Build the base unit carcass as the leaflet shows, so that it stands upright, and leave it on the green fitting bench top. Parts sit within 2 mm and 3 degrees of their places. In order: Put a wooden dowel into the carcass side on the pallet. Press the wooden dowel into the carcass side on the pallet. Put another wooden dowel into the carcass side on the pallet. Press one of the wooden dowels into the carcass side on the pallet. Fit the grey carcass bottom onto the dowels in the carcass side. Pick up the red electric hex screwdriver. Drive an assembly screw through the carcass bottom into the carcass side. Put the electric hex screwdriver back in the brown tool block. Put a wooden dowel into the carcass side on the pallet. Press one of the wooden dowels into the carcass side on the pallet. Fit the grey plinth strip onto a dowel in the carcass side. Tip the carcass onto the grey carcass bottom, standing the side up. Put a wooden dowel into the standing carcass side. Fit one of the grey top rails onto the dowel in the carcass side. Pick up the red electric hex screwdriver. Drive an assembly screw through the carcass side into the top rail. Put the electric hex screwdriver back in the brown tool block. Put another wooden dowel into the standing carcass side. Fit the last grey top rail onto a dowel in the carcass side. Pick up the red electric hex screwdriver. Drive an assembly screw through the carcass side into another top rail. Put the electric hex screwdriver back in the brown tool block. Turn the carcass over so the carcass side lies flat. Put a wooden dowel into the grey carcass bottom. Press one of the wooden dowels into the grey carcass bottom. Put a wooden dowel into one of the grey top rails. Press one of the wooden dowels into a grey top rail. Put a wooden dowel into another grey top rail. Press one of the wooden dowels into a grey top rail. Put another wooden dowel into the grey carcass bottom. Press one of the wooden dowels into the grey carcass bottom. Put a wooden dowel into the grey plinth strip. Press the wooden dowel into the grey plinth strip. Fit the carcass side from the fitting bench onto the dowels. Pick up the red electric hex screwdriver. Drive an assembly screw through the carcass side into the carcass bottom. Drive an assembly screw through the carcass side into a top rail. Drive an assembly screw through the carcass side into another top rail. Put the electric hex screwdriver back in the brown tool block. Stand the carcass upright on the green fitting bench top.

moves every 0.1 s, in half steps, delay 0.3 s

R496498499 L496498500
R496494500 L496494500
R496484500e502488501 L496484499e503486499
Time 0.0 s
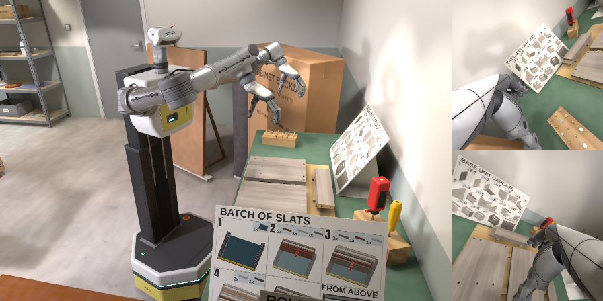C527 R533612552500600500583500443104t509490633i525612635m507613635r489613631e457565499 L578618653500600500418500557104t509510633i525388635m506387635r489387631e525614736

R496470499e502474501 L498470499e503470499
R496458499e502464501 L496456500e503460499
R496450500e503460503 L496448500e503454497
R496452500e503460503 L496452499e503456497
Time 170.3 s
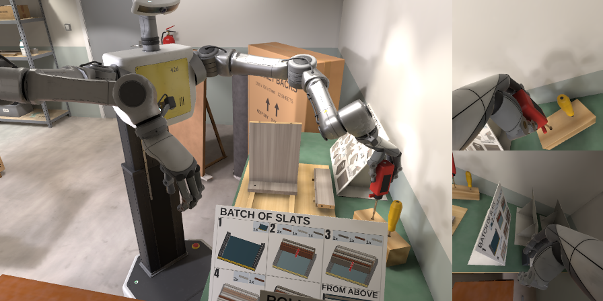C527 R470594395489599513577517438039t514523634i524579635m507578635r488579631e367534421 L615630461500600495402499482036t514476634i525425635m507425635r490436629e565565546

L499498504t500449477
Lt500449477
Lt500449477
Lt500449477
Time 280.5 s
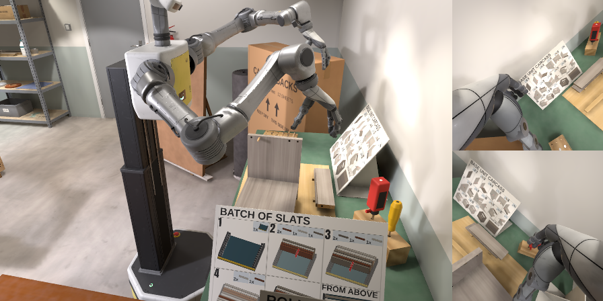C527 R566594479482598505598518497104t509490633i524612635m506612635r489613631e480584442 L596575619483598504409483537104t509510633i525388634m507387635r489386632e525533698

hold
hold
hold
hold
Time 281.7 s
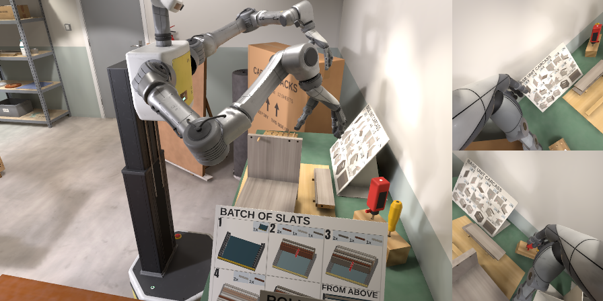C527 R566594479482598505598518497104t509490633i524612635m506612635r489613631e482584441 L596576617483599503409483537104t509510633i525389635m507388635r489387632e527534695

L498578428493496495500t501497500i500504500m500505500r500504500
L497578430493494495500t500497500i500504500m500505500r500504500
L495578429493494495500t500488501i500506501e539548455
L496580428493494495500t500500499i500501500m500501500r500501500e538552451
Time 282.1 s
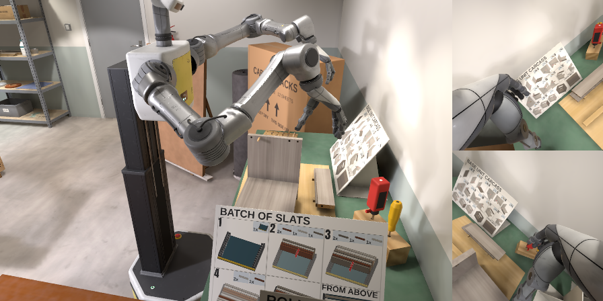C527 R566594478482598505598518497104t509490633i524612635m506612635r489613631e482584441 L597592602485599499407486534087t510501634i525397635m507397635r489397631e534541689

L498580428493494495500t500497500i500502500m500502500r500501500e535554449
L498582428493494495500t499504499i500499499m500501500
L498580428493494495500
L499578431493494495500m500499500
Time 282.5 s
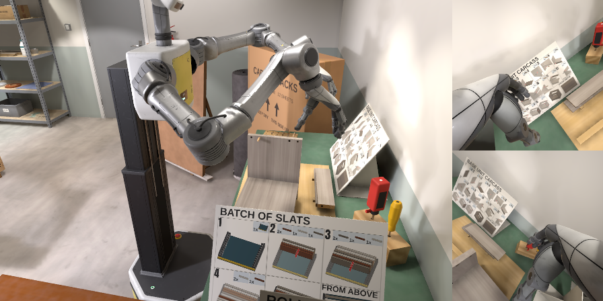C527 R566594478482598505598518497104t509490633i524612635m506612635r489613631e482584441 L597610586488599494405490531079t511496634i525401636m507400635r489399632e542552679

L499580431493494495500
L500580429494496493500
L498580428494494493500e513570434
L497580430491494495500e507570432
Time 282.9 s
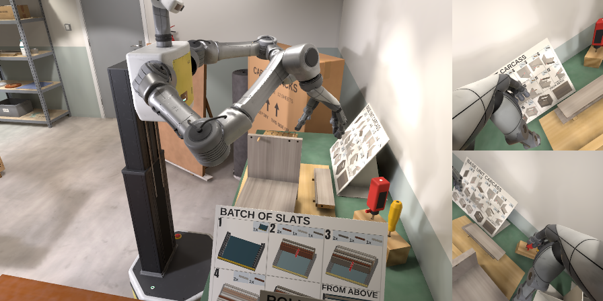C527 R566594478482598505598518497104t509490633i524612635m506612635r489613631e482584441 L597628570491599490404494527081t511497634i525401635m507400635r489400632e548566667

L499580435493494495500e500574434
L499578442494496493500e497568437
L498572456495496496500
L497566473
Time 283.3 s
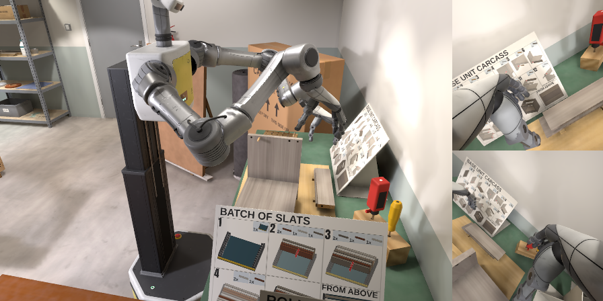C527 R566594478482598505598518497104t509490633i524612635m506612635r489613631e481584441 L598646554494599485403498523081t511498634i525401635m507400635r489400632e550581653

L497564486
L497562492
L498554495499500497500
L499542497
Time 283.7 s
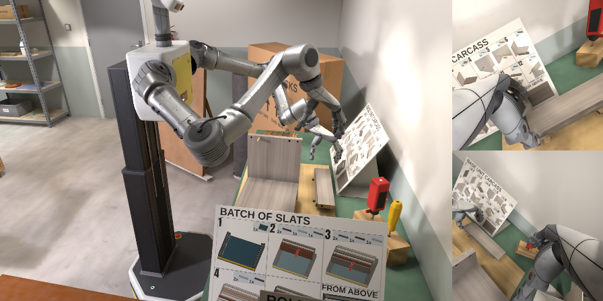C527 R566594478482598505598518497104t509490633i524612635m506612635r489613631e481584441 L597662546495599484402499522081t511498634i525401635m507400635r489400632e548593644

L497534497e491522484
L497528497e494516483
L497516501e496510488
L499504504
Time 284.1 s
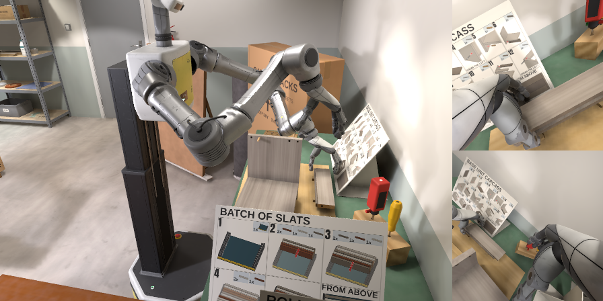C527 R566594478482598505598518497104t509490633i524612635m506612635r489613631e481584441 L597672544496599483402500522081t511498634i525401635m507400635r489400632e545600641

hold
hold
hold
hold
L499496504
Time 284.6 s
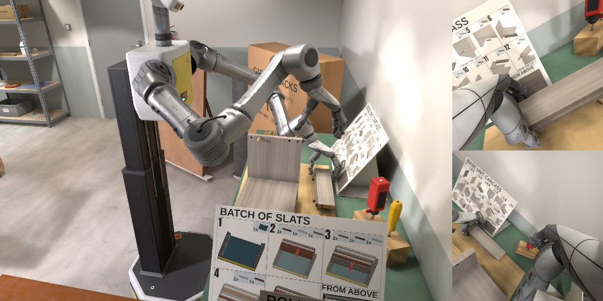C527 R566594478482598505598518497104t509490633i524612635m506612635r489613631e481584441 L597675544496599483402500522081t511498634i525401635m507400635r489400632e545601640

L500496506
hold
L500498504
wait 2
Lt500497500i500503500m500502500r500501500
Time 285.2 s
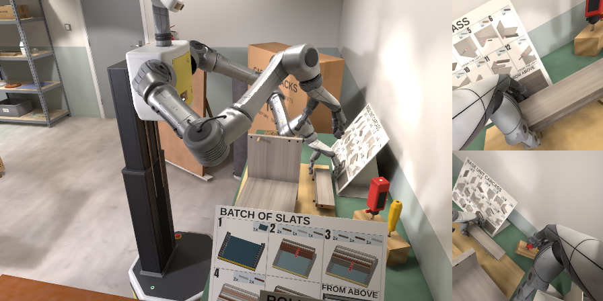C527 R566594478482598505598518497104t509490633i524612635m506612635r489613631e481584441 L597675544496599483402500522081t511498634i525401635m507400635r489400632e545601640

Lt501494500i500506500m500505500r500504500
Li500506500
Lt501494500i500506500m500505500r500504500
Lt501495500i500506500m500505500r500505500
Lt501495500i500506500m500505500
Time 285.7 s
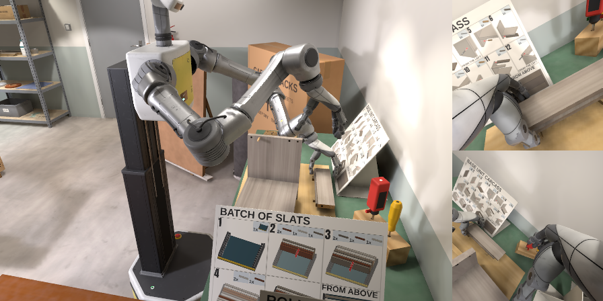C527 R566594478482598505598518497104t509490633i524612635m506612635r489613631e481584441 L597675544496599483402500522074t511494634i525405635m507403635r489402632e545601640

Lt501495500i500505500m500505500r500505500
Lt501496500i500505500m500505500r500505500
Lt501496500i500500501m500505500r500505500
Lt500501500m500505500r500505500
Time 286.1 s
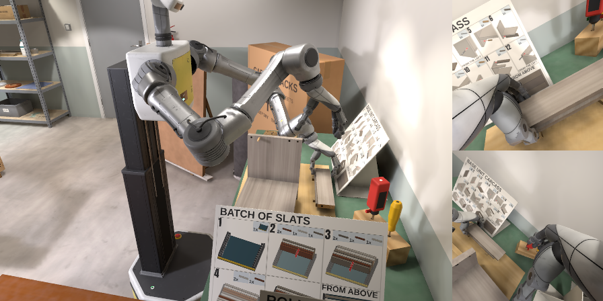C527 R566594478482598505598518497104t509490633i524612635m506612635r489613631e481584441 L597675544496599483402500522061t512488634i525412635m507409635r489407632e545601640

Lt500499500i500501500m500501500r500505500
Lt502477497i499514498m500506499r500506500
Lt504455488i499525495m500511497r500506499
Lt507444479i498531492m500516496r500508498
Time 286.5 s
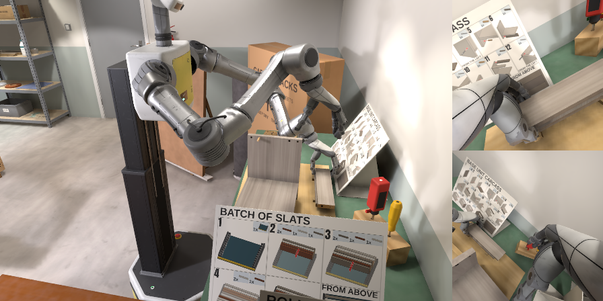C527 R566594478482598505598518497104t509490633i524612635m506612635r489613631e481584441 L597675544496599483402500522059t512487634i525412636m507413636r489413632e545601640

Lt506446480r500509498
Lt507445478i497533491m499518495
Lt507445478r500509499
Lt507445478
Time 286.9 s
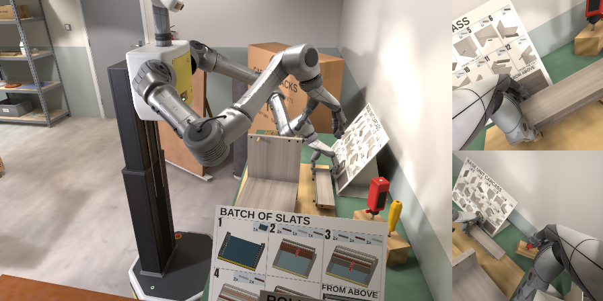C527 R566594478482598505598518497104t509490633i524612635m506612635r489613631e481584441 L597675544496599483402500522054t513484634i525415635m507414635r489414631e545601640

Lt506445478
L497492503t506445478
L497470503t506445478
L499446502t506445478
L497432501t506445478e515460506
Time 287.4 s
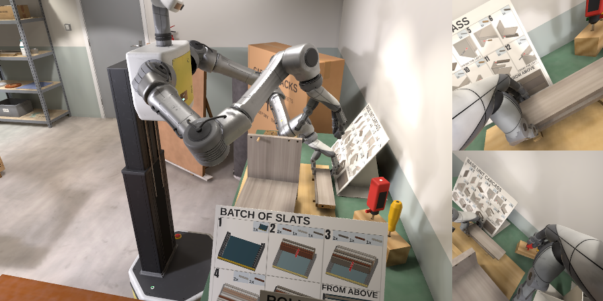C527 R566594478482598505598518497104t509490633i524612635m506612635r489613631e481584441 L597675544496599483402500522053t513484634i524415635m506414635r489414631e545601641

L497424501t506445478e517452507
L499410502t506445478i499533491e519444507
L499398502t506445478e517438511
L502390505499506502500t506445478e515436512
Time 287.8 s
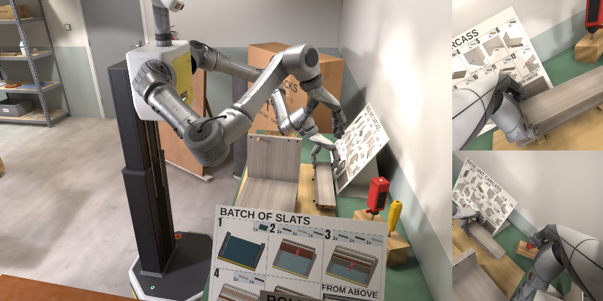C527 R566594478482598505598518497104t509490633i524612635m506612635r489613631e481584441 L597663545497599483402501522053t513484634i523415635m506414635r489414631e548593643

L511388511499514502500t506445478e513430516
L521390519500526500500t506445478e511418528
L530398527500536500500t506445478
L539406532497544501500t506445478
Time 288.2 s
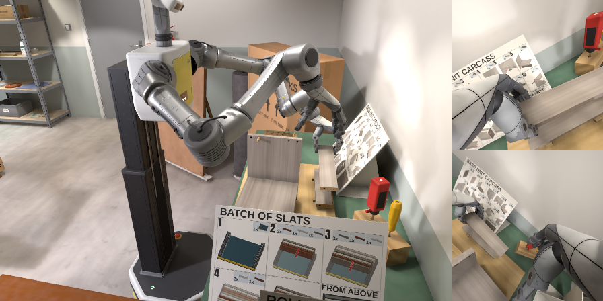C527 R566594478482598505598518497104t509490633i524612635m506612635r489613631e481584441 L598641545496599484403500525053t513484634i524415635m506414635r489414631e551578647

L543416534497548501500t506445478
L545420534499550502500t506445478
L545418534500550500500t506445478
L543418532498548499500t505445478
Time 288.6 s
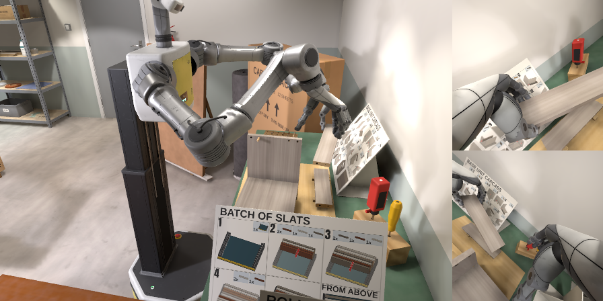C527 R566594478482598505598518497104t509490633i524612635m506612635r489613631e482584441 L605621550492599486414500551053t513484634i524415635m506414635r489414631e551562654

L542422531498548499500t505445478
L538424530500546500500t505445478
L532432528499542502500t505445478
L524450522499532502500t505445478
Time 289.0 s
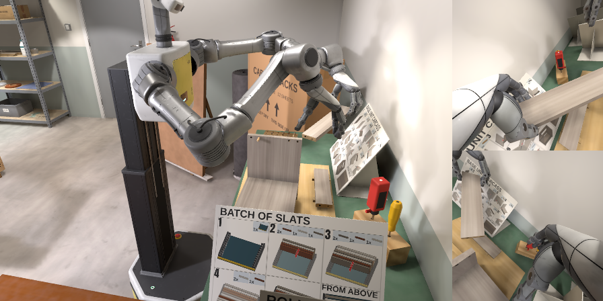C527 R566594478482598505598518497104t509490633i524612635m506612635r489613631e482584441 L615604557487599490439500579053t513484634i525415635m506414635r489414631e551553652

L513466516500522500500t505445478
Lt505445478
Lt505445478
L496496505t505445478
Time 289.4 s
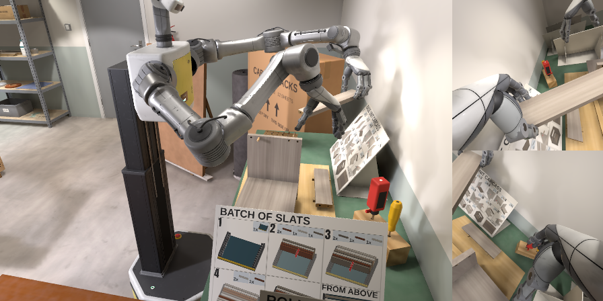C527 R566594478482598505598518497104t509490633i524612635m506612635r489613631e482584441 L622591562485599493464501593053t513484634i525415635m506414635r489414631e552551642

Lt505445478
L497498503499500502500t505445478 B500500499
Lt505445478 B497502492
Lt505445478 B491505481
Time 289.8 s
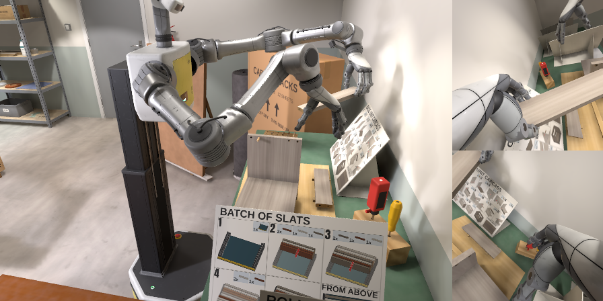C527 R566594478482598505598518497104t509490633i524612635m506612635r489613631e482584441 L623590563485599494466501594053t513484634i525415635m506414635r489414631e552550641

Lt505445478 B485508468
Lt505445478 B481510457
Lt505445478 B476513447
Lt505445478 B472516439
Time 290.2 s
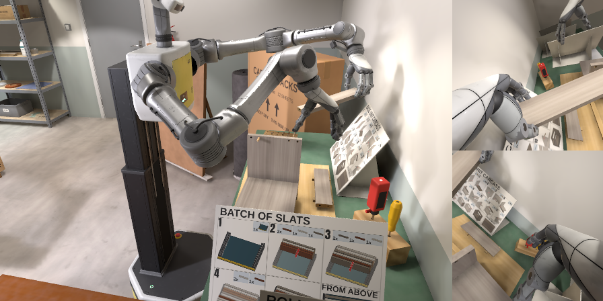C527 R561594474482598506598518493104t509490633i525612635m506612635r489613631e470584440 L621591557484598495470500595053t513484634i525415635m506414635r489414631e552550636

Lt505445478 B470518432
Lt505445478 B469519427
Lt505445478 B468519425
Lt505445478 B467519425
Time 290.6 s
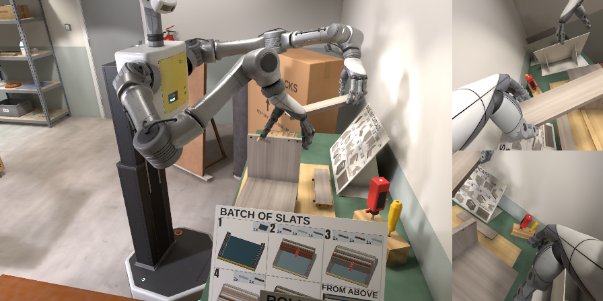C527 R529594461484598509596518477104t509490633i524612635m506612635r489613631e434584443 L603590532483599498487500599053t513484634i525415635m506414635r489414631e550550621

Lt504445478 B468519428
Lt504445478 B471517434
Lt504445478 B474515441
L503500503t504445478 B478513450
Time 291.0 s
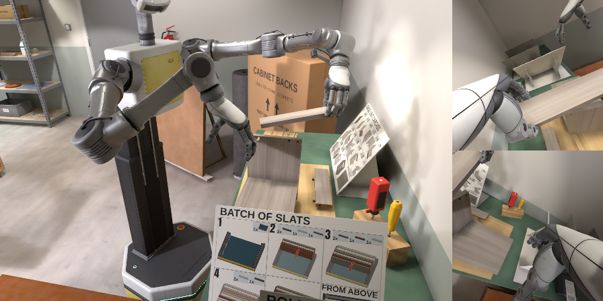C527 R488594451486598512588518456104t509490633i524612635m506612635r489613631e390584456 L575590504483599501510500600053t513484634i525415635m506414635r489414631e544550602

Lt504445477 B482510460
Lt504445477 B488506472
Lt504445478 B494503485
Lt504445478m500518496
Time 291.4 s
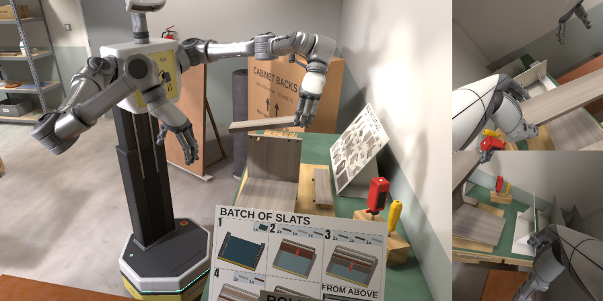C527 R455594452489598514579518441104t509490633i524612635m506612635r489613631e363584471 L550590489484599504526500596053t513484634i525415635m506414635r489414631e537550591

Lt504445478
Lt504445478
Lt504445478
Lt504445478
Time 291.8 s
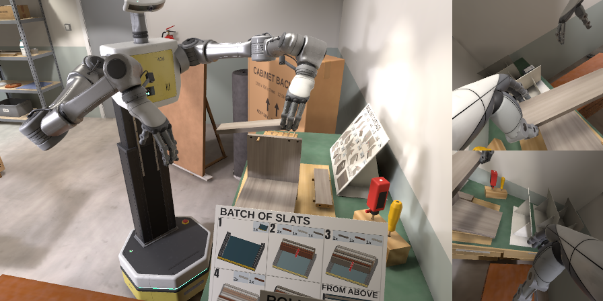C527 R448594452489598515577518438104t509490633i524612635m506612635r489613631e358584474 L544590485484599505530500595053t513484634i525415635m506414635r489414631e536550589

Lt504445478
Lt504445477
Lt504445477
Lt504445478
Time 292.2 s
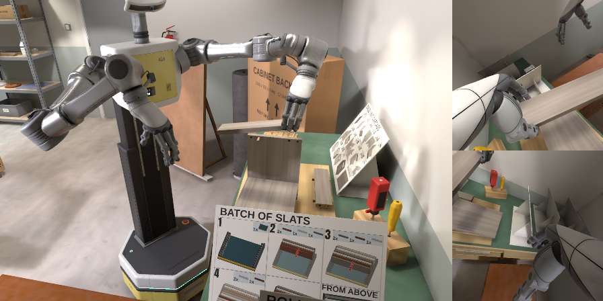C527 R448594452489598515577518438104t509490633i524612635m506612635r489613631e358584473 L545590485484599505530500595053t513484634i525415635m507414635r489414631e536550589

Lt504445478
R507496509498494499500t501505501i500495501m500496501r500496500 L500496511t504445478
R522492519499482497500t501507501i500493501m500492501r500493500 L504496519499498502500t504445477
R538488530500468496500m500489500r500490500 L504498519t504445477
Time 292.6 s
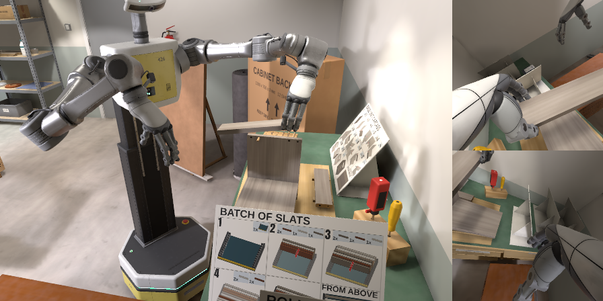C527 R448594452489598515577518438104t509490633i524612635m506612635r489613631e358584473 L545590485484599505530500595053t513484634i525415635m507414635r489414631e536550589

R552488537498458495500t501504500i500496500m500496500r500495500 L504498512t504445477
R558488539496456494500t501503500i500497500m500497500r500495500 Lt504445477
R558488539498454493500t501503500i500497500m500498500 L499498504t504445477
R556486539498454493500t500499500i500501500m500500499 Lt504445478
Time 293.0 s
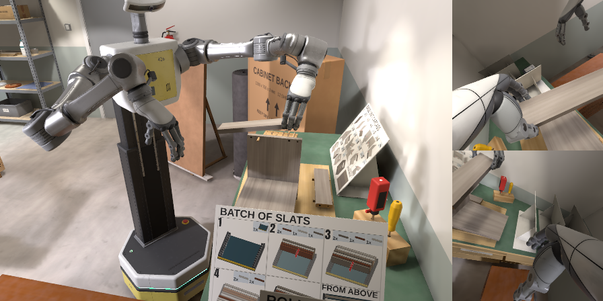C527 R454593456489599512587516453091t510497634i524605636m506603636r489605631e364584473 L545590487483599504529501596053t513484634i525415635m507414635r489414631e538551592

R555486541497454492500t500511501i500495501m500497500 Lt503445478
R555484541497454492500t500501500i501500500m500499500 Lt503445477
R555484541498454493500i500501500 Lt503445477
R556486539498454493500t500512500i500494500m500495500 Lt503445477
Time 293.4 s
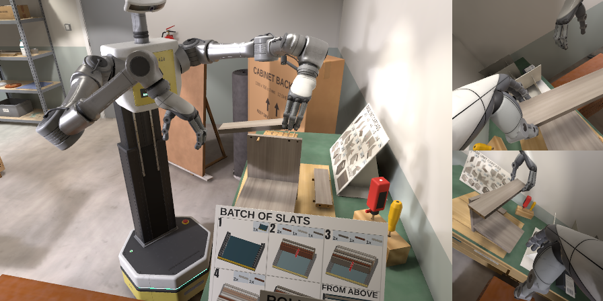C527 R468590464490599506598511486088t510499634i524603636m506602635r489602631e375583473 L546590487483598504529501596053t513484634i525415635m507414635r489414631e538551592

R556488539498454493500t500498499i500502499m500501500 Lt503445477
R556488539498454495500t500498499i500501499m500501500 Lt503445477
R556486539497454492500t499492499i500502499 Lt503445477
R555486541497454492500i500499500 Lt503445477
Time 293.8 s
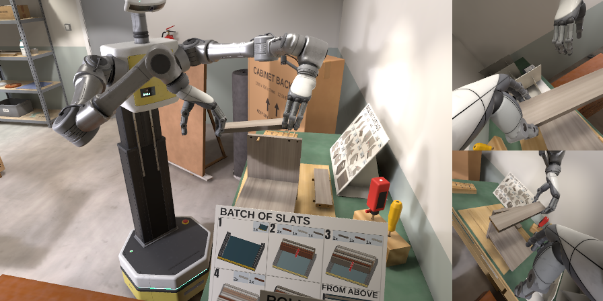C527 R480588472493600501597506522075t511508635i525599636m506598635r489602631e388581475 L546590487483598504529501596053t513484634i525415635m507414635r489414631e538551592

R555486541498454493500 Lt503445477
R556486539498454493500 Lt503445477
R554486538497454492500 Lt503445477
R554486538496454494500 Lt503445477
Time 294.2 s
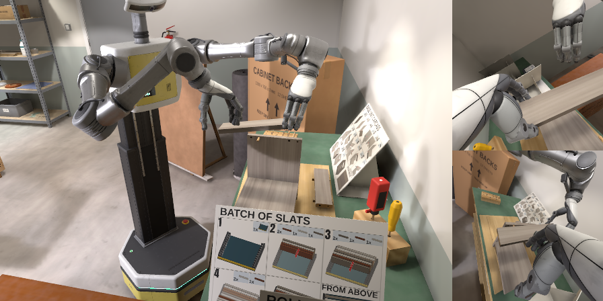C527 R493585480498600498584503555083t511501634i525601635m506600635r489602631e402577478 L546590487483598504529501596053t513484634i525415635m507414635r489414631e538551592

R554486538496454494500 Lt503445477
R551486539498454493500 Lt503445477
R548488536498458493500 Lt503445477
R540490529498464495500 Lt503445477
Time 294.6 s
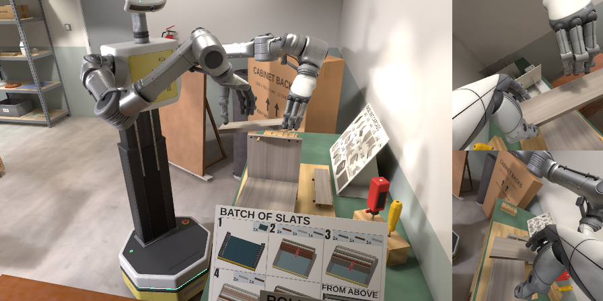C527 R506582488504600496559501581083t510501634i525601636m506600635r489602631e419570485 L546590487483598504529501596053t513484634i525415635m507414635r489414631e538551592

R528492522497474497500 Lt503445477
R514494514497486497500 Lt503445477
Lt503445477
Lt503445477
